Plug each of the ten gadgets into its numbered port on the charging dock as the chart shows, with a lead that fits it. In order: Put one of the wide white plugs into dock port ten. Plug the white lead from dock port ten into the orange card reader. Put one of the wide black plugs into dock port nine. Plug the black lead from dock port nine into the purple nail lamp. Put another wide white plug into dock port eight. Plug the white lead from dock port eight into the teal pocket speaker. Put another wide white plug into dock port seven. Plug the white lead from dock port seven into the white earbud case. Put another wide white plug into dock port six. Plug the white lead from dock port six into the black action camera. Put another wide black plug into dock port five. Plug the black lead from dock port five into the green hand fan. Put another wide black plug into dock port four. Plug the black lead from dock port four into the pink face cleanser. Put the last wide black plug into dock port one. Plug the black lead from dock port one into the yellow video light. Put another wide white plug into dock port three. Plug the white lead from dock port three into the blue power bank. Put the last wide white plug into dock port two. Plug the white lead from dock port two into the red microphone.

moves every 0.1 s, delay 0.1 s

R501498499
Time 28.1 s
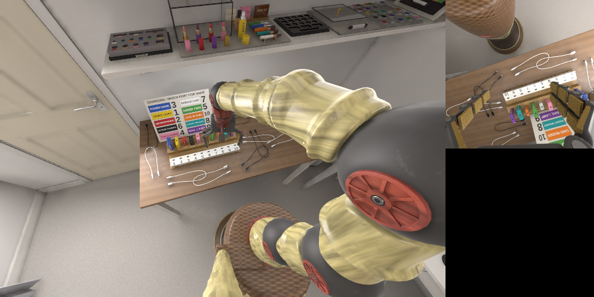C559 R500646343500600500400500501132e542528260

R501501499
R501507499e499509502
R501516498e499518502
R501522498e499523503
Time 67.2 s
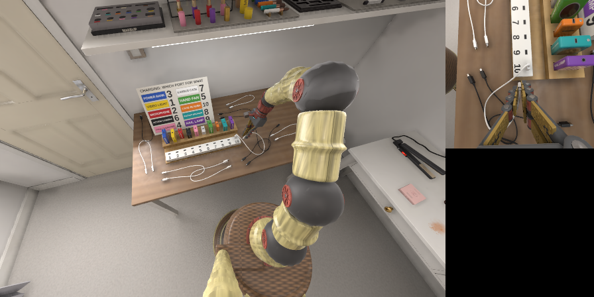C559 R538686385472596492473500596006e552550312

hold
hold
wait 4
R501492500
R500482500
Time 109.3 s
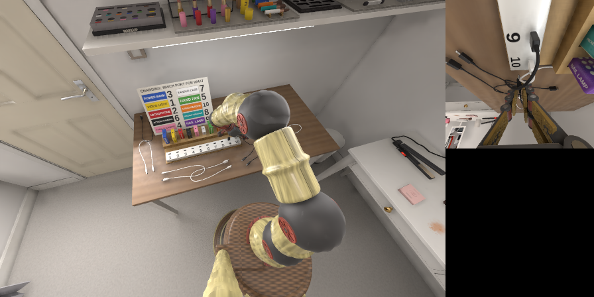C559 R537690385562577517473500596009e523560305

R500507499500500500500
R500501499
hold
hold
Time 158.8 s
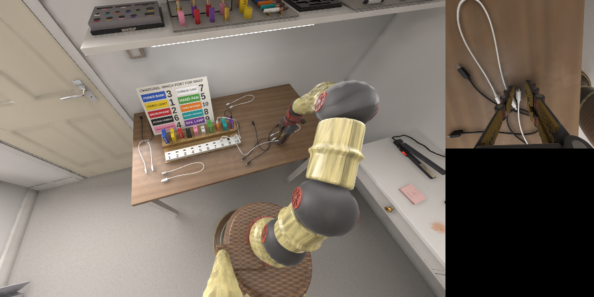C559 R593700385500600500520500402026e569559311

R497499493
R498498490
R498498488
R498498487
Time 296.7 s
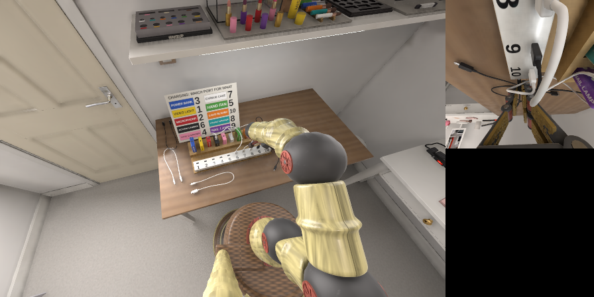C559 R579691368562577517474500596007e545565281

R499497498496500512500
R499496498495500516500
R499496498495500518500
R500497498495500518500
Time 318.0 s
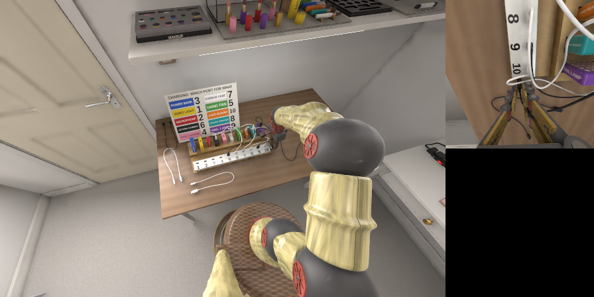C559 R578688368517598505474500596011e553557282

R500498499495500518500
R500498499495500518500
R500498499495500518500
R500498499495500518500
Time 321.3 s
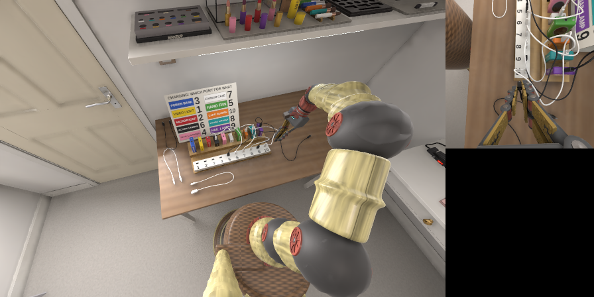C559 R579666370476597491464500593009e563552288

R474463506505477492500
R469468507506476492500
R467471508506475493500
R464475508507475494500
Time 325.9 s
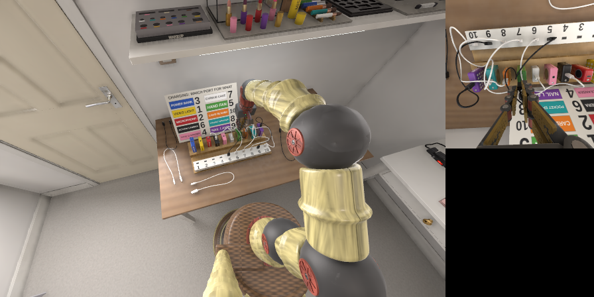C559 R526665387496599516403500475009e543550283

R498499497
R499498498
hold
R501498499
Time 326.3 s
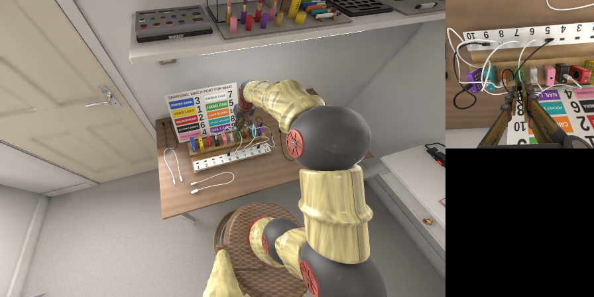C559 R525665386496599516403500475009e543550282

R501499500
Re499507504
R501500501
R501502500
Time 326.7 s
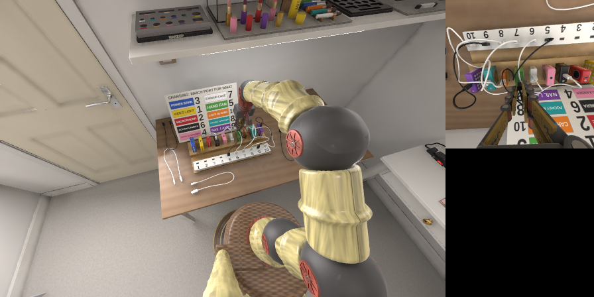C559 R525665386496599516403500475009e542550283

R501505499
R501507499
R501511499
R501513499
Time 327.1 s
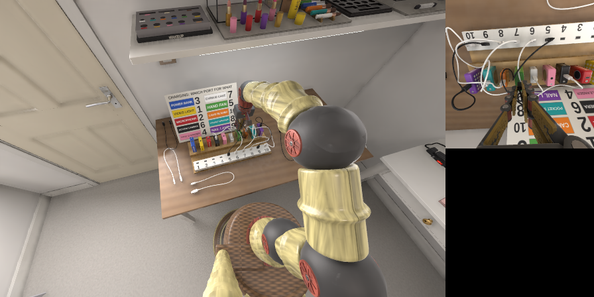C559 R524666387496599516403500475009e542551284

R501513499
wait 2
R501508498
R501507498
R501504498
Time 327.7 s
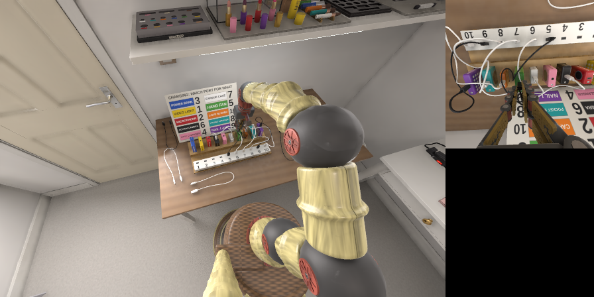C559 R524668388496599516403500475009e542551285

R501501498
R501499498
R501496498
R501495499
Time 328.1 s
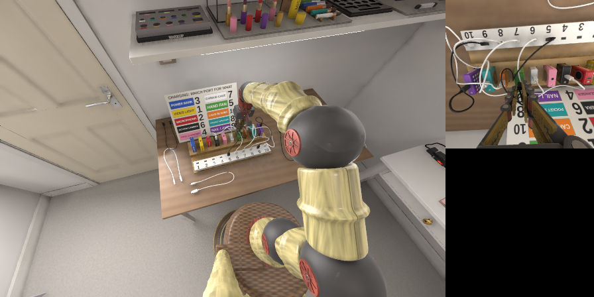C559 R525668387496599516403500475009e542551284

R501495499
R501497499
hold
hold
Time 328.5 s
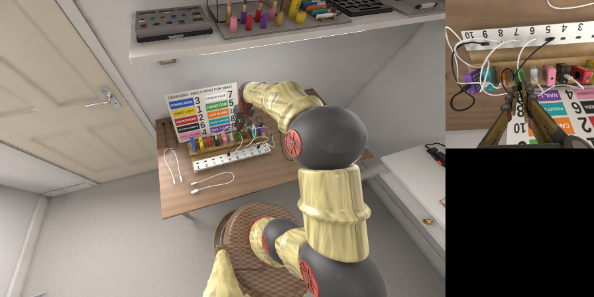C559 R525667386496599516403500475009e542550283

hold
R501500499
R501502499500500500517
R501502499
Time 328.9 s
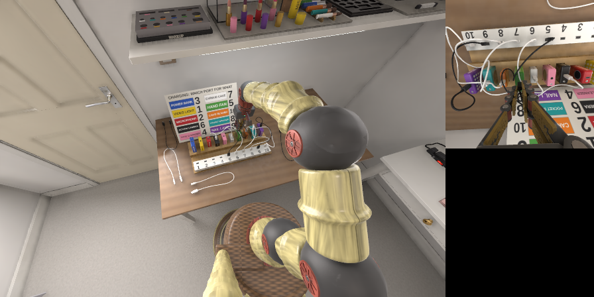C559 R525667386496599516403500475009e542550283

hold
hold
hold
hold
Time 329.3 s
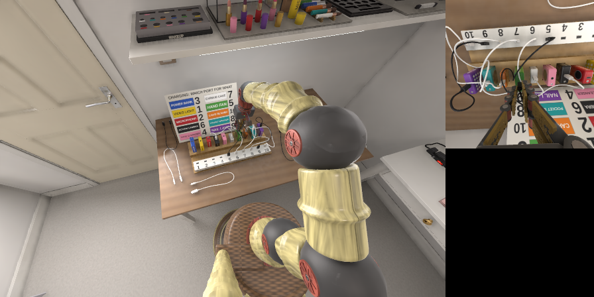C559 R525667387496599516403500475012e542551284

hold
hold
R501498498
R502497495
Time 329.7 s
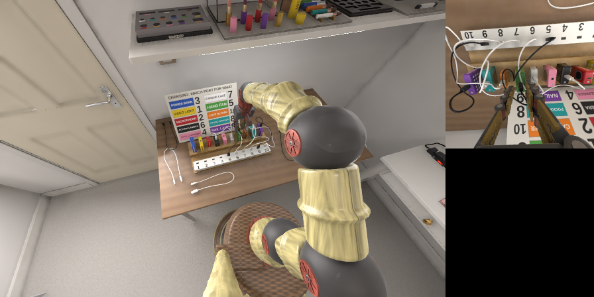C559 R525667386496599516403500475027e542551283

R503495491
R504490487
R505486486
R504485488
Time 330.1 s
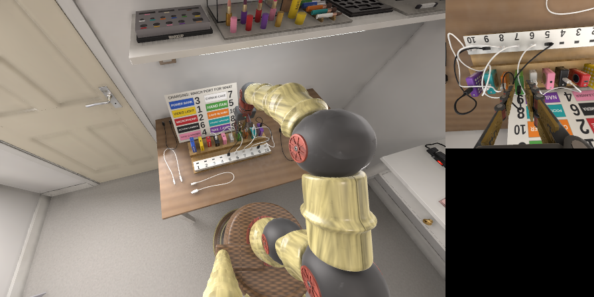C559 R526665383496599516403500475027e543549280

R503489492
R501494496
hold
hold
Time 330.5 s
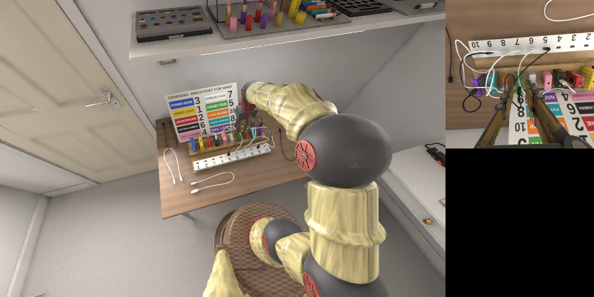C559 R526662380496599516403500475027e544547276

R501498499
hold
hold
R502498499
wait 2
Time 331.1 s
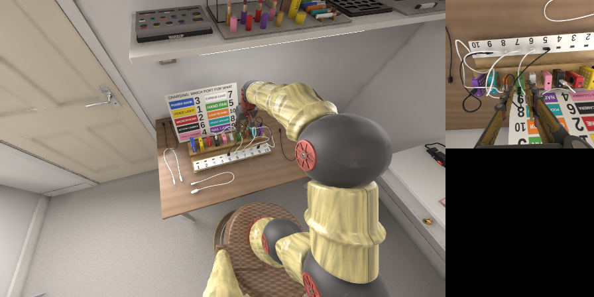C559 R526662380496599516403500475027e544547276

hold
R502493497
R503487496500501500500
R507477492500505500500
R511470488499510500500
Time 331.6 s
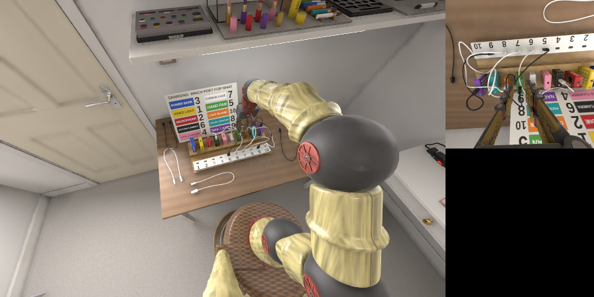C559 R527658379496599516403500476027e544546274

R517467485499517500500
R522472483498524500500
R526479483497530500500
R529486485496533500500
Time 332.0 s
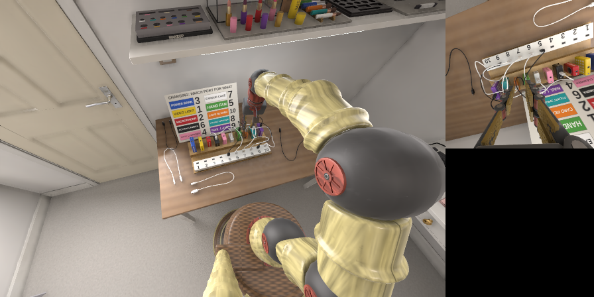C559 R534646373500599515400499504027e546542266

R530492487495534500500
R531494490496534501500
R531498492496533501500
R531500493497533502500
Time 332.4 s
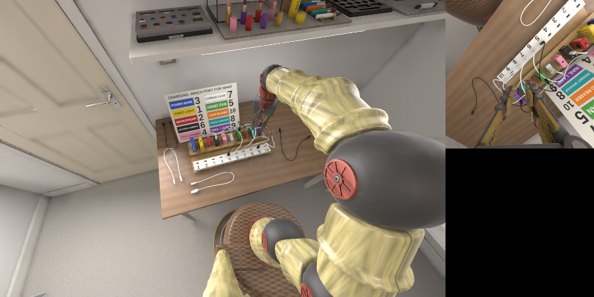C559 R547643368504600508414499551027e548541264

R531502496497534502500
R531503498498534502500
R530505501498534501500
R530506503499534501500
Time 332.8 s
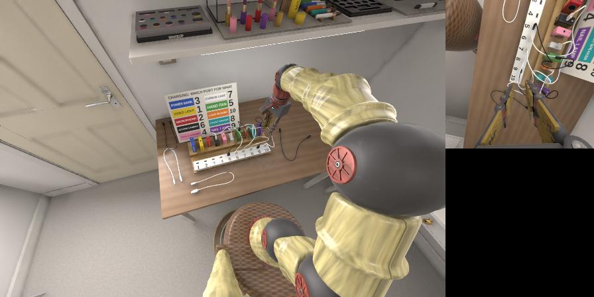C559 R559645367502600502449499586027e550541267

R529508505499533501500
R529509507500533501500
R528510509500534501500
R527510511501534500500
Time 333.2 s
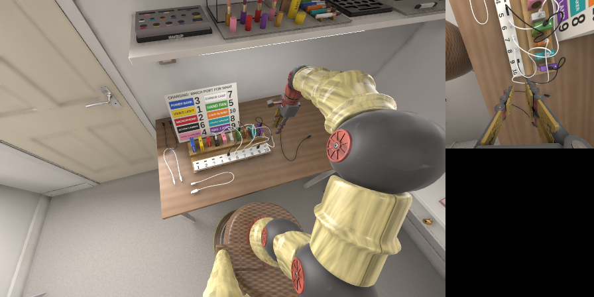C559 R572649370500600500496500600027e553543273

R526511513501533500500
R525512515500533499500
R523513516500534499500
R522514518501534499500
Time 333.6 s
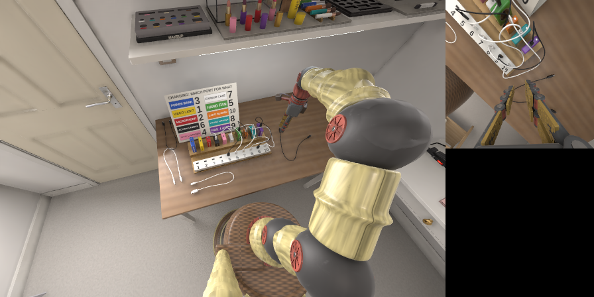C559 R582655376500600499545501589027e557546282

R521514520501533499500
R520515522501533499500
R517516523501533499500
R515517524501533499500
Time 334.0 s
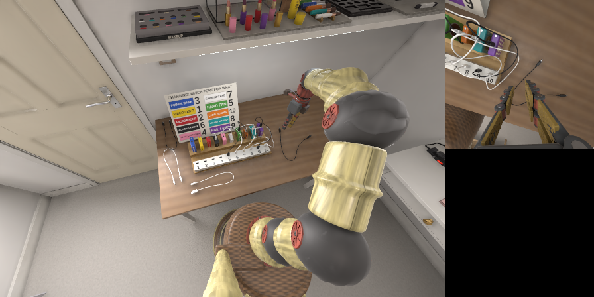C559 R591661385500600499582501557027e562551292

R513518525501532499500
R512519525501532500500
R510519524501530500500
R507519522501526499500
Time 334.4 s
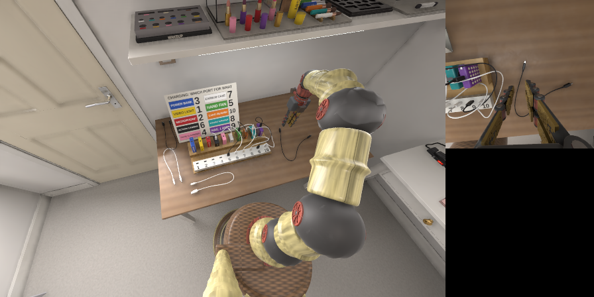C559 R597670396499600499599501513027e567558303

R504518518501519499500
R501515513501513499500
R500510507
R500505503501502500500
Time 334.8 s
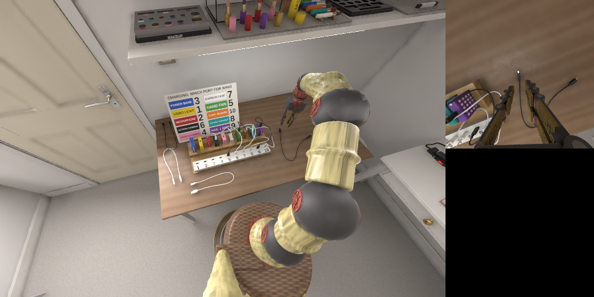C559 R599678403500600499599500487027e569565312

hold
hold
R499499499
hold
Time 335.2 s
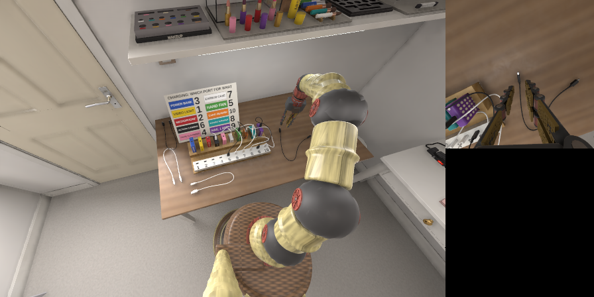C559 R599679404499600500599501487027e569566313

hold
Re498512499
Re498512499
hold
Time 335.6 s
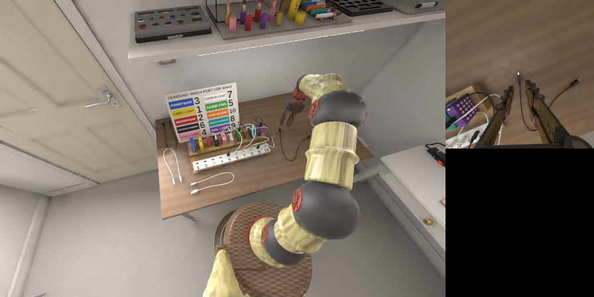C559 R599679404499600500599501487027e569567312

R499499499500499500500
R499504498500498500500
R499511497500497500500
R498519496500495500500
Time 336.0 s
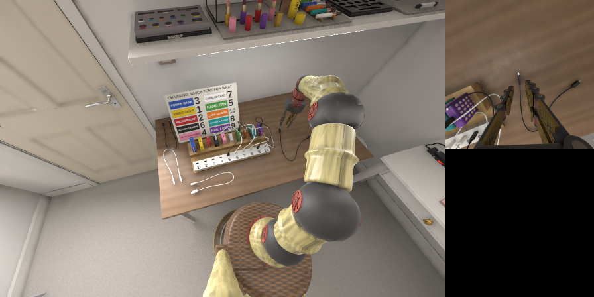C559 R599681404499600500599501489027e569568312

R498525496500495500500
R498527497501496500500
R499525498
R500521498
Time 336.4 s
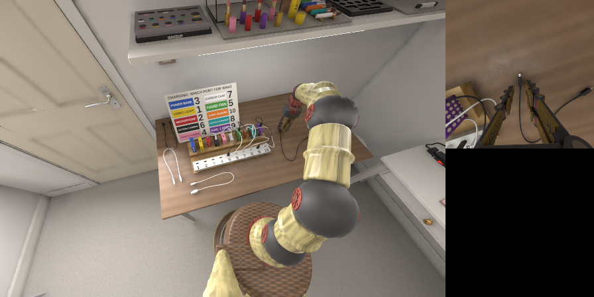C559 R598692403499600500600501495027e570572314

R500515499500500499500
R499510499
R499506499
R500503499
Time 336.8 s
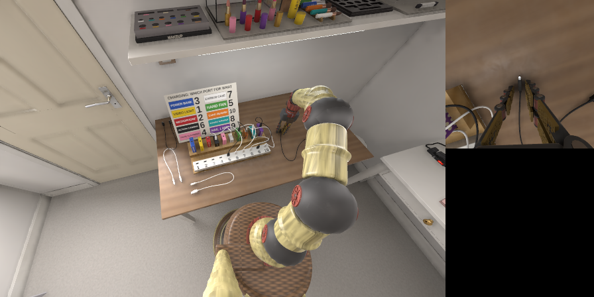C559 R598699403500600500600500495027e570575316

R500502499
hold
hold
R500500499
R500498498500500500490
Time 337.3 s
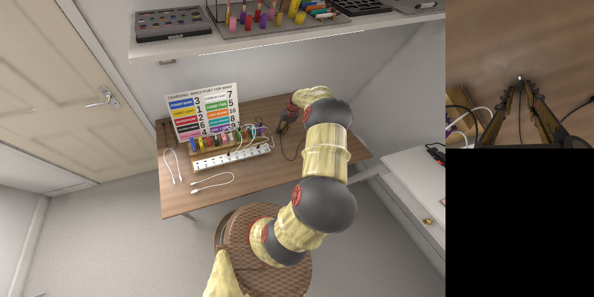C559 R598699403500600500600500495027e571576317

R500497498500500500490
R500497498500500500490
hold
hold
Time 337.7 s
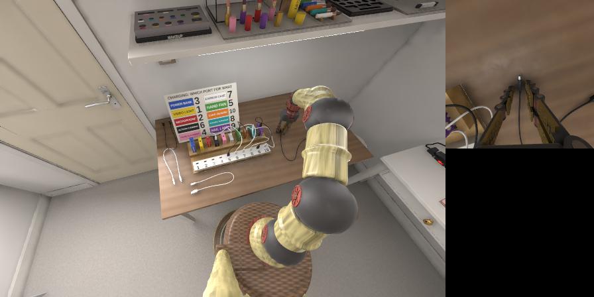C559 R598699402500600500600500495027e570575316

hold
hold
R499498500500500500477
Re499507501
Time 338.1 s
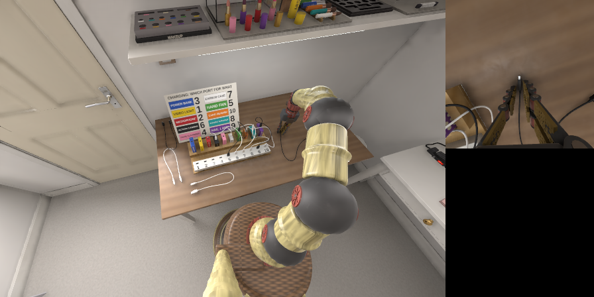C559 R598698402500600500600500495015e570575316

hold
hold
hold
hold
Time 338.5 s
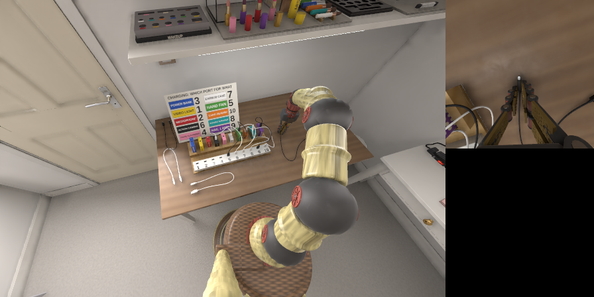C559 R598698403500600500600500495008e570576316

hold
hold
R500495499
R500491499
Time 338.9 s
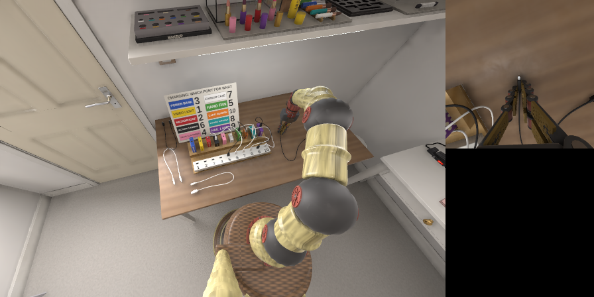C559 R598698403500600500600500495007e570576316

R500481499500498500500
R500470498500496500500
R500458498500491500500
R501451495500486500500
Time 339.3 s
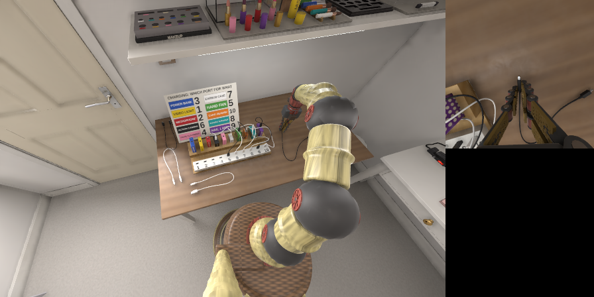C559 R598689402500600500600500500007e570572314

R501449492500479500500
R500451487499474500500
R498458482499471500500
R495464478499469500500
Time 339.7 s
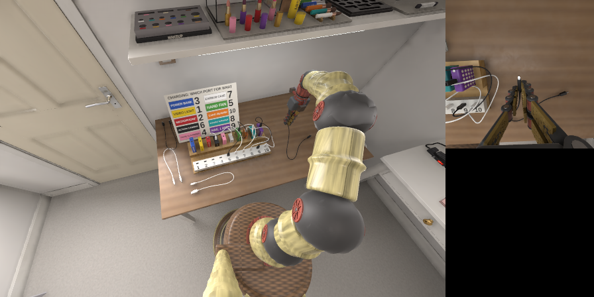C559 R599669399500600500595499532007e568562306

R492472474498468500500
R489477472497467499500
R486485471495468497500
R484490471494470493500
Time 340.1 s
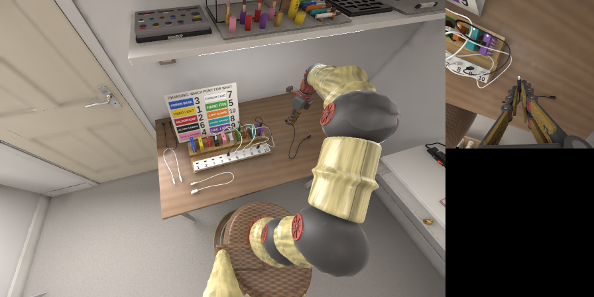C559 R595658388502600499570499571007e564554296

R484495473492473490500
R484498476492475488500
R485503479493476486500
R486506481494477484500
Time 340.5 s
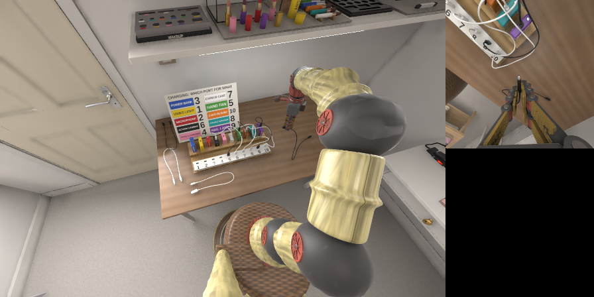C559 R589657378519598493537500593007e557549288

R487510483496478483500
R488515485497479483500
R490521488499480484500
R493527491500480484500
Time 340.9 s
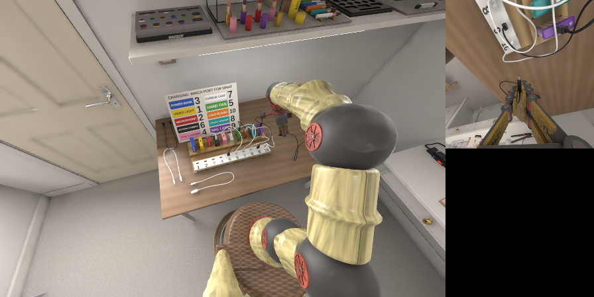C559 R584663371545589497506500600007e550549282

R496534493501481486500
R497538495502483488500
R499539496502486492500
R500536497501490495500
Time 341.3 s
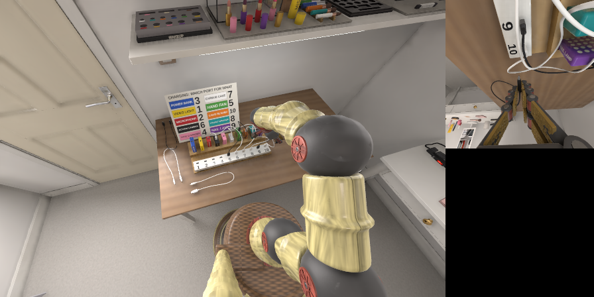C559 R582678369561579512480500598007e546554281

R500528498501495498500
R499520499501498500500
R500512499
R500506499
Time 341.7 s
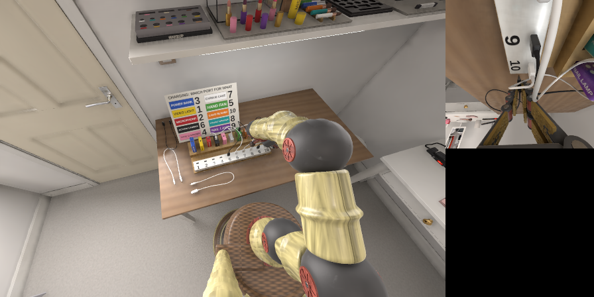C559 R581689369562577517473500596007e545560285

R501502499
hold
hold
hold
R499499498500500500509
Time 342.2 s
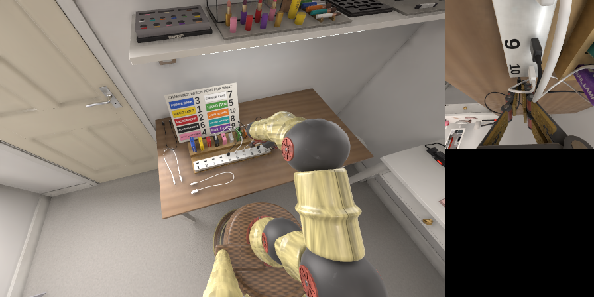C559 R581691369562577517473500596007e545561286

R497499498
R495499497
R494499497500500501500
R495499497498500506500
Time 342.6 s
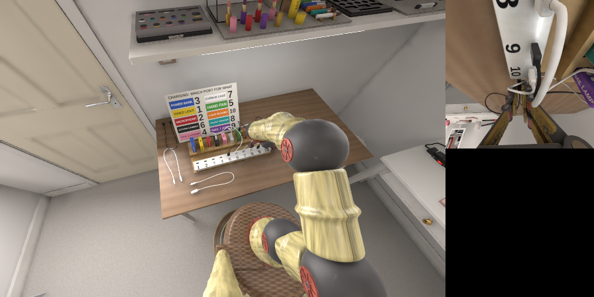C559 R579691368562577517473500596008e544561285

R498498498497500511500
R500497499496500516500
R500497499495500517500
R500497499495500518500
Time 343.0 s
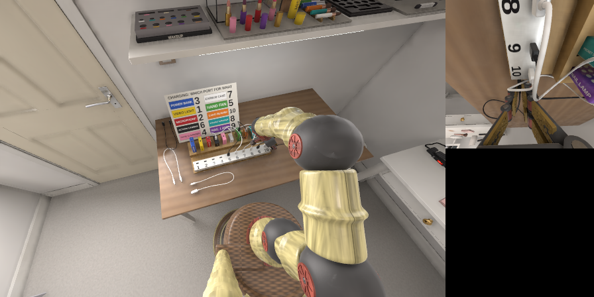C559 R578691368548587513473500596009e546557284

R501497499495501518500
R501496499495501518500
R501496499495500518500
R501497499495500518500
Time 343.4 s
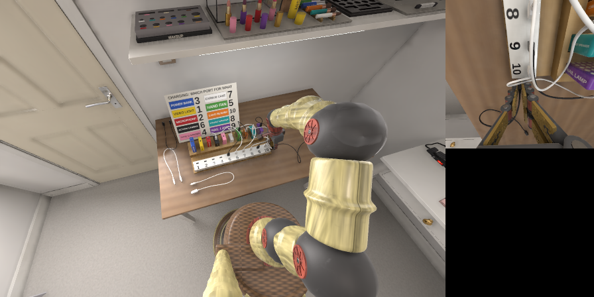C559 R579690368524597506474500596009e552552287

R500498499495500518500
R500498499495500518500
R499498498495500518500
R499498498495500518500
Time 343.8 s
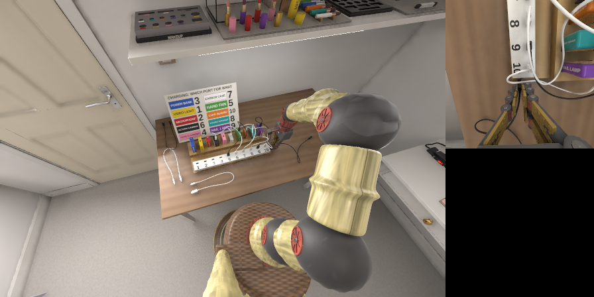C559 R579690368498600499473500596009e559551291

R499498499495500518500
R499498499496500515500
R499498499497500511500
R499498499499500506500
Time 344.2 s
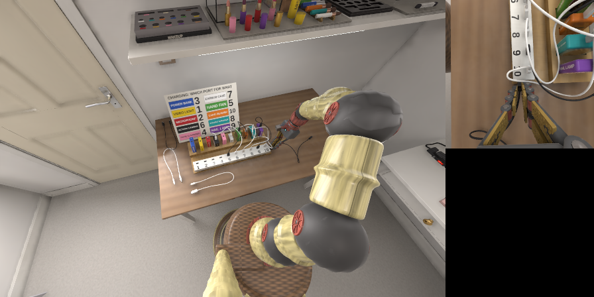C559 R579689368475597493473500596009e567555297

hold
hold
R499498499500500500490
hold
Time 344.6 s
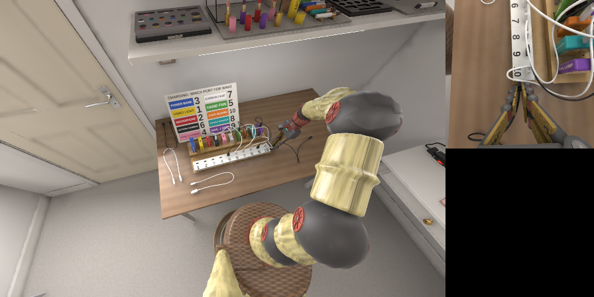C559 R579689368472596492473500596008e569556298

hold
hold
hold
hold
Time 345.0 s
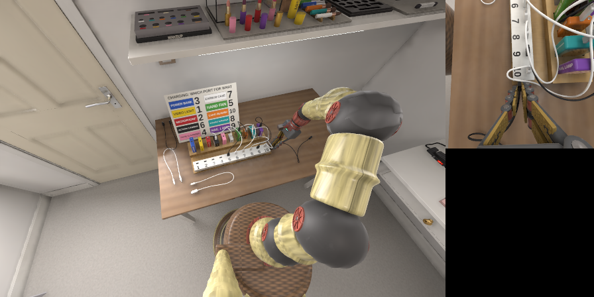C559 R579689368471595492473500596008e569556298

hold
hold
hold
R502497500
